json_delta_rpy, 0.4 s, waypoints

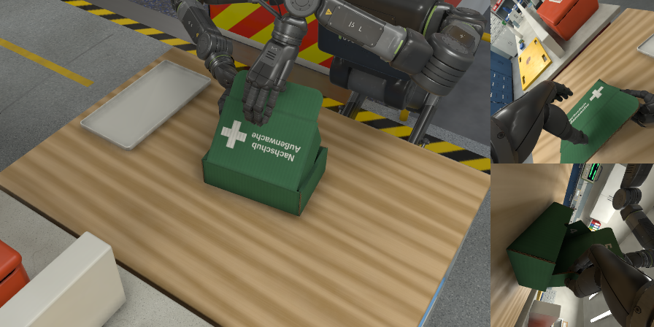R 546 -118 116, 93 25 -28, -21 96 17, 0, tips 15 34 123, 21 45 124, 4 48 124, -12 52 122, -26 55 110. L 554 -15 225, -14 2 -99, -98 12 14, 89, tips 15 5 125, 21 -99 126, 4 -99 125, -12 -99 122, -28 -99 105. Base. Camera 1329 466 953, -58 -40 -71, -56 83 0

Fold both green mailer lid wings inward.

{"right": {"position": {"x": -2.5, "y": -1.9, "z": -0.6}, "rotation": {"roll": 0.1, "pitch": 1.3, "yaw": -0.4}, "thumb": {"thumb_x": 0.1, "thumb_y": -1.1, "thumb_z": 0.0}, "index": {"index_x": 0.2, "index_y": 1.1, "index_z": 0.0}, "middle": {"middle_x": 0.1, "middle_y": 1.1, "middle_z": 0.0}, "ring": {"ring_x": 0.0, "ring_y": 1.0, "ring_z": 0.0}, "little": {"little_x": 0.0, "little_y": 0.8, "little_z": -0.1}}, "left": {"position": {"x": -4.2, "y": -3.4, "z": -1.2}, "rotation": {"roll": 0.1, "pitch": 0.1, "yaw": 4.3}, "thumb": {"thumb_x": -0.1, "thumb_y": 0.0, "thumb_z": 0.0}, "index": {"index_x": -0.1, "index_y": 0.7, "index_z": -0.4}, "middle": {"middle_x": 0.0, "middle_y": -0.1, "middle_z": 0.0}, "ring": {"ring_x": 0.3, "ring_y": 0.2, "ring_z": 0.0}, "little": {"little_x": 0.2, "little_y": 0.2, "little_z": -0.1}}}
